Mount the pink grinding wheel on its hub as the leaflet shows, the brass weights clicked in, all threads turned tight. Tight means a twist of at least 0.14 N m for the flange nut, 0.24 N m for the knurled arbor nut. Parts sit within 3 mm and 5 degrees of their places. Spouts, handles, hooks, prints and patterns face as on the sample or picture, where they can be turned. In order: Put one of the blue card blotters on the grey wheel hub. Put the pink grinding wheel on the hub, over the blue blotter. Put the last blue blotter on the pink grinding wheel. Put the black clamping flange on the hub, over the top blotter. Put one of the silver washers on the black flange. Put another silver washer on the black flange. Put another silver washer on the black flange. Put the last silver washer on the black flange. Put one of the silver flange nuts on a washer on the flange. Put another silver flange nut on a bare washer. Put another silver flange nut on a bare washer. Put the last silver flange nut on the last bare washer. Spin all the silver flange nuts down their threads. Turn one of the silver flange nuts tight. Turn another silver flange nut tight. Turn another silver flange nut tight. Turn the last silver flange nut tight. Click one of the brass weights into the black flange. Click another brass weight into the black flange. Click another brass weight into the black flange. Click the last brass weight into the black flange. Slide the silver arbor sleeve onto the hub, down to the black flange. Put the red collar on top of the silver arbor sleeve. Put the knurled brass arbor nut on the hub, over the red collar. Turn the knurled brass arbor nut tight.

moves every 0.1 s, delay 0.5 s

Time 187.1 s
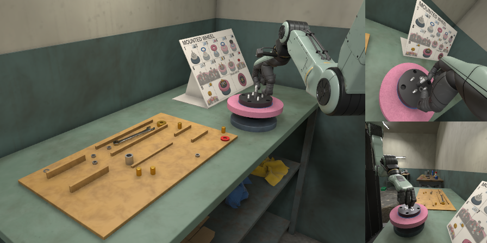C524 R572594524499600503480497598017t522530629i523581631m508552589r487548580e587554409

Rt500501500m500500501r500500501
Ri500501500r500500501
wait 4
R500504500
R500508499499500500500
R500510499
R500511500
R500510500
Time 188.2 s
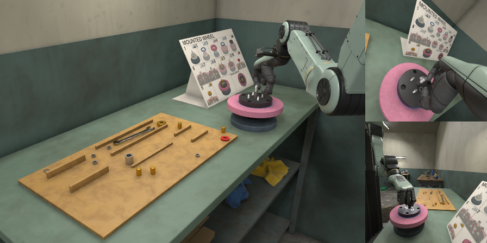C524 R572594524499600503480497598013t522533629i523579630m508552590r486548580e587554409

R500507500
hold
hold
hold
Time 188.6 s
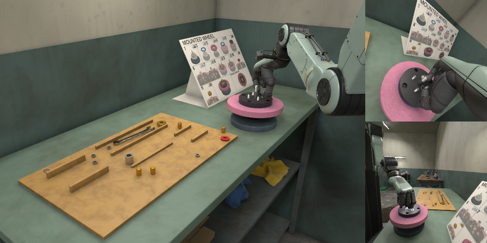C524 R572597524499600502480498598013t522533629i523579630m508552590r486548580e587554409

hold
Rt500502500i500499500
Rt500505500i500496500
hold
